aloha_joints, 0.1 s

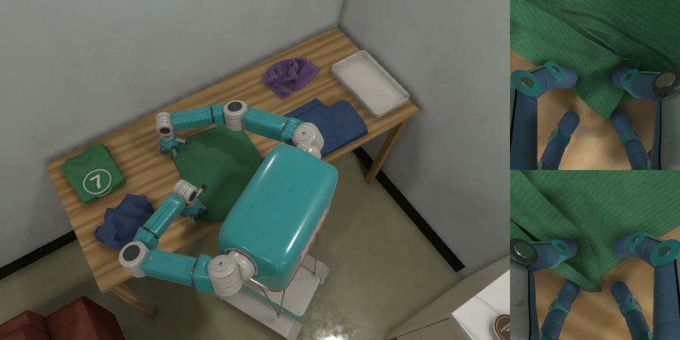R joints 76 20 -64 45 73 -81 -23, 611 -127 795, 7 1 -100, 48 88 4, 44, tips 0 -28 123, 29 0 123, 0 29 123, -29 0 123. L joints 71 34 -77 113 -107 87 -48, 355 77 796, 0 0 -100, -77 -63 0, 44, tips 0 29 123, 28 0 123, 0 -29 123, -29 0 123. Torso joints 388. Base. Camera -181 492 2351, 24 -41 -88, -86 -50 0
[1.245, 0.586, -1.338, 1.966, -1.873, 1.518, -0.842, 0.35, 0.000, 0.029, 0.123, 0.028, 0.000, 0.123, 0.000, -0.029, 0.123, -0.029, 0.000, 0.123, 1.335, 0.342, -1.120, 0.781, 1.267, -1.417, -0.406, 0.35, 0.000, -0.028, 0.123, 0.029, 0.000, 0.123, 0.000, 0.029, 0.123, -0.029, 0.000, 0.123, 0.388, 0.000, 0.000, 0.000]

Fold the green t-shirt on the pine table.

[1.243, 0.584, -1.341, 1.963, -1.877, 1.517, -0.842, 0.30, 0.000, 0.024, 0.123, 0.024, 0.000, 0.123, 0.000, -0.026, 0.123, -0.025, 0.000, 0.123, 1.331, 0.340, -1.120, 0.778, 1.267, -1.411, -0.409, 0.30, 0.000, -0.025, 0.123, 0.026, 0.000, 0.123, 0.000, 0.026, 0.123, -0.025, 0.000, 0.123, 0.388, 0.000, 0.000, 0.000]
